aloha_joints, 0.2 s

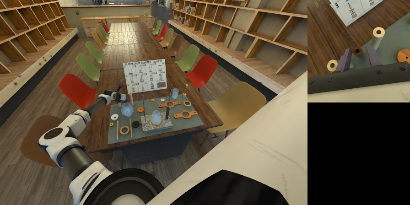R joints -32 80 102 77 99 33 -3, 934 -181 836, 49 -49 -72, -70 -71 0, 40. Torso joints 671. Base. Head -32 46. Camera 238 -42 1463, 59 -37 -72, -53 -85 0
[-0.556, 1.405, 1.773, 1.339, 1.733, 0.572, -0.059, 0.36, 0.671, 0.000, 0.000, 0.000, -0.557, 0.806]

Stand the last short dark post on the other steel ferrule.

[-0.554, 1.394, 1.779, 1.331, 1.740, 0.562, -0.057, 0.36, 0.671, 0.000, 0.000, 0.000, -0.557, 0.806]
